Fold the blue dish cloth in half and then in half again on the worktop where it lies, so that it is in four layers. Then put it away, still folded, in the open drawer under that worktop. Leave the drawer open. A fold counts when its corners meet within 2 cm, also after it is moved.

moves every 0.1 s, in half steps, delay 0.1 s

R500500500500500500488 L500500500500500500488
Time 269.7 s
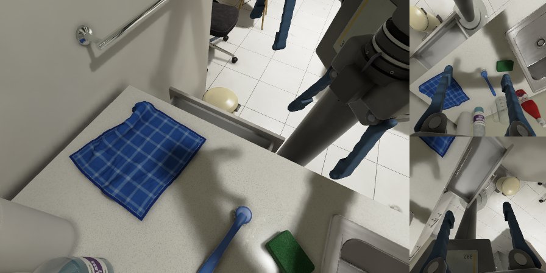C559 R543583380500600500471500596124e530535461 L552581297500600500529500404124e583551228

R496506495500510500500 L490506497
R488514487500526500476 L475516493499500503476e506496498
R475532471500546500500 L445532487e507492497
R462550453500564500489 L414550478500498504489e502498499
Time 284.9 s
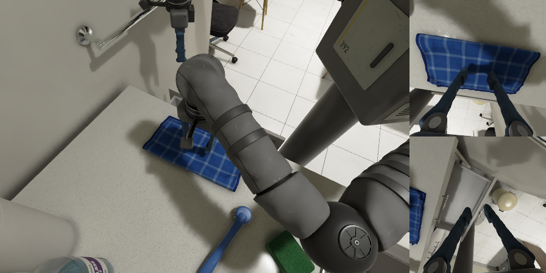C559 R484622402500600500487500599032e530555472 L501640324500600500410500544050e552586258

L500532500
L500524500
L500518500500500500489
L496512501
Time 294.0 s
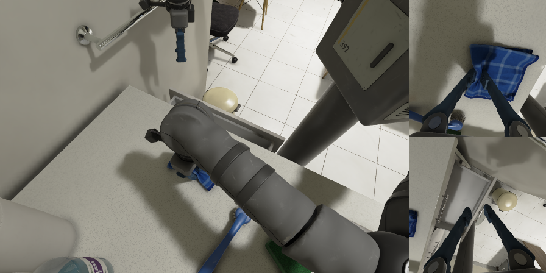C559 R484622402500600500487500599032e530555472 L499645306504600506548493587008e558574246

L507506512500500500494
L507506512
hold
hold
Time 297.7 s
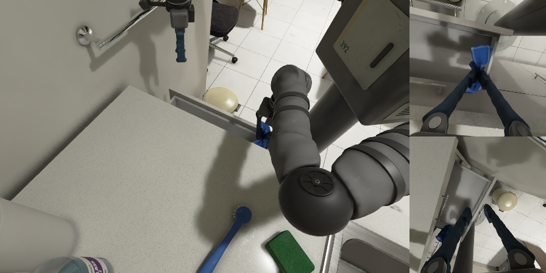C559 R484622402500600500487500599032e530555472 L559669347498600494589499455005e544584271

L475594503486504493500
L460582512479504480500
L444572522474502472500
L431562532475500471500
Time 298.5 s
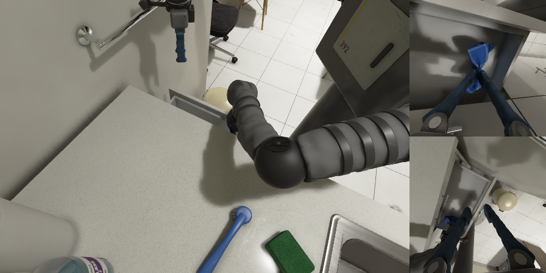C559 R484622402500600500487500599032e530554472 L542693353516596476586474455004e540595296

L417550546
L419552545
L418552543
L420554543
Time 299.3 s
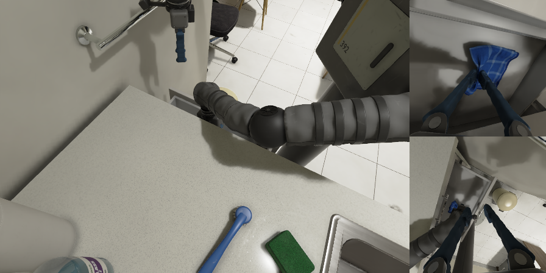C559 R484622402500600500487500599032e530554472 L517709366518595475585473455004e545605323

L475518512
hold
hold
hold
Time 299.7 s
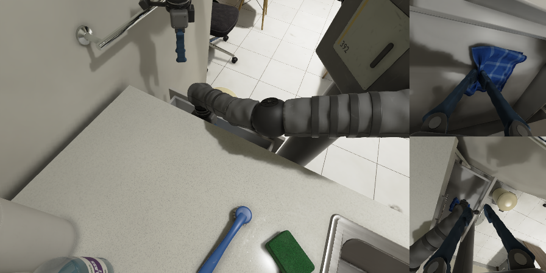C559 R484622402500600500487500599032e530555472 L513712368517596476585474455004e547607328

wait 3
L494498502500500500512
L491498504500500500528
L486498508
L487496510500500500524
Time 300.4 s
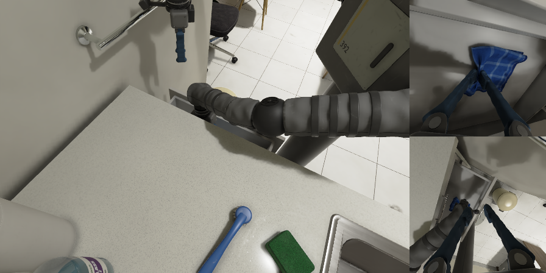C559 R484622402500600500487500599032e530555472 L512712369516596476585474455019e547607329

L488484509
L494466507
L497442508
L501422504e467452455
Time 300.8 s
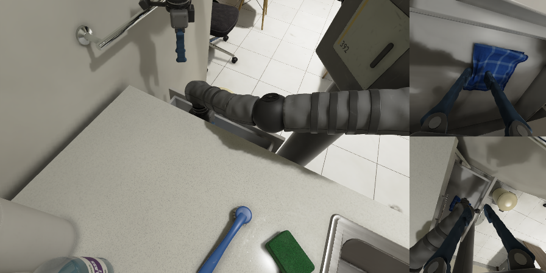C559 R484622402500600500487500599032e530555472 L511709370516596476585474455033e546604329

L510408498504500505500
L522400489508500510500
L541392479513500516500
L558384473514498520500
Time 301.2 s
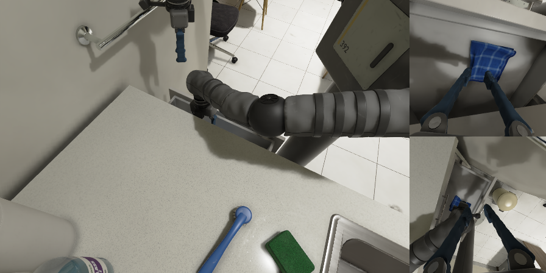C559 R484622402500600500487500599032e530555472 L512695370512597478586479454033e539594315

L570378465518498523500
L574376464518498523500
L570378470516500517500e497432391
L563380475513500510500
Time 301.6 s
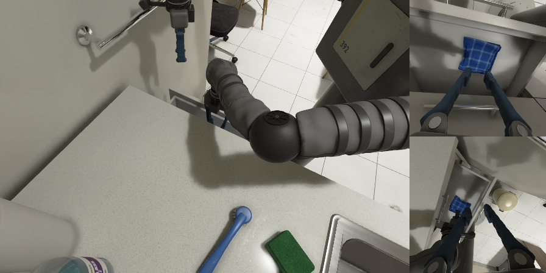C559 R484622402500600500487500599032e530555472 L523676365499599487588495453033e537582294

L555378482510500504500
L552376484510500498500
L549372487509500494500
L545374488508500493500
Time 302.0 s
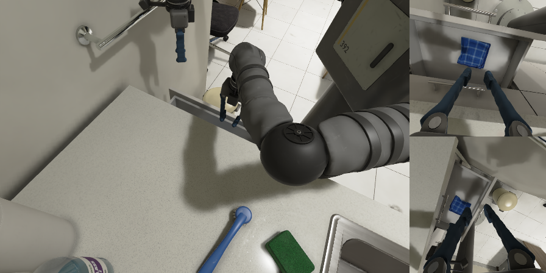C559 R484622402500600500487500599032e530555472 L532657362495600494588501453033e538571284

L541382490506500493500
L538394491506500493500
L530416494
L520440496505500496500e508478482
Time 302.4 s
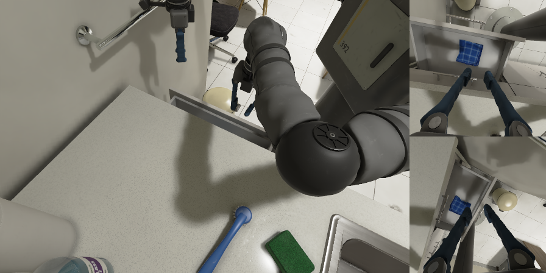C559 R484622402500600500487500599032e530555472 L539637360498600499588501453033e540562279

L512464497
hold
hold
hold
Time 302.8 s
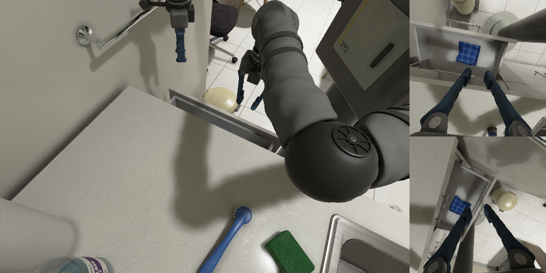C559 R484622402500600500487500599032e530555472 L540632360499600500588501453033e540560277

hold
R507512491497504499497
R514526481496506500495
R527548465493508499500
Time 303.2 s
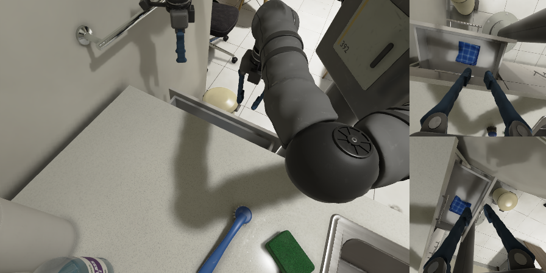C559 R485624401500600499488501599032e530556472 L540632360500600500588500453033e540560277

R538566450491510499500
R547584440489512500500
R554594435487512499493
R559602433482516499500
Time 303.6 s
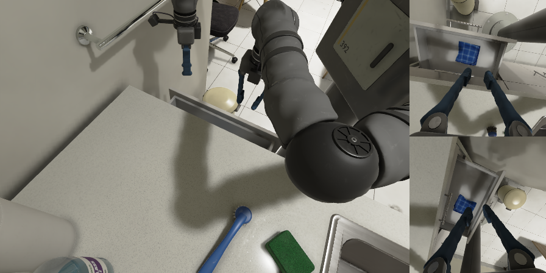C559 R492635393500600494494506600020e529564471 L540632360500600500588500453033e540560277

R561610431478520500495
R566620428476524499500
R570628427473528498496
R574634425471528499500
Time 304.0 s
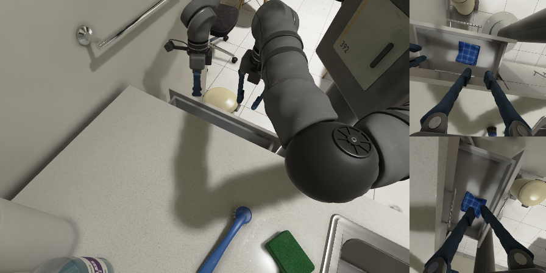C559 R502653382500599483506517598011e529578471 L540632360500600500588500453033e540560277

R574634427471530499500
R571628429471528499500
R567618430471528499496
R563610432471528499500
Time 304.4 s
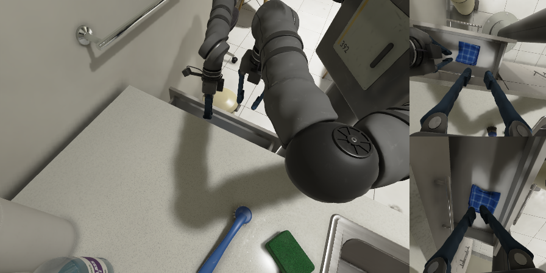C559 R513674371497595469522531593004e534596471 L540632360500600500588500453033e540560277

R564604434471528499495e554612496
R561598437472528500500
R558592440472528500500
R547586445477526501500
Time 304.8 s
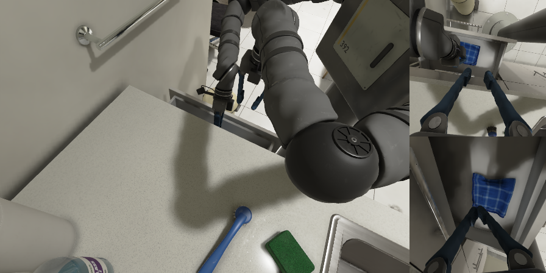C559 R524691359492589454537545581000e542613469 L540632360500600500588500453033e540560277

R536578449478522500500
R523572456
R515566462
R507554469
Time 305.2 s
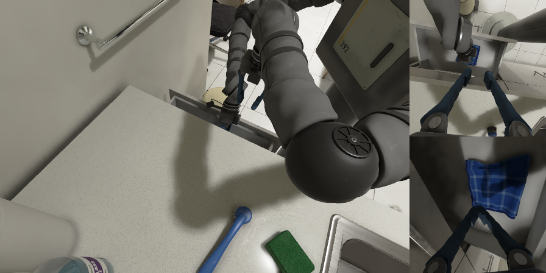C559 R527702353489585449543551575000e549624466 L540632360500600500588500453033e540560277

R503544475
R500526485
hold
hold
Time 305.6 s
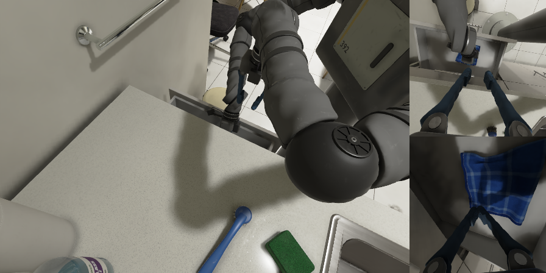C559 R528707350489585449543551575000e550628462 L540632360500600500588500453033e540560277

R500502500
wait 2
R500506496
R501514491
R500520485
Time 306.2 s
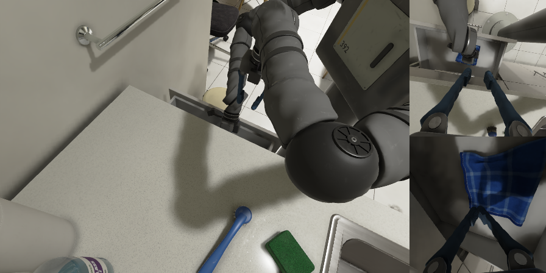C559 R528708349488585449543551575000e550628461 L540632360500600500588500453033e540560277

R500522478
R499516477
R500510474
R500506472
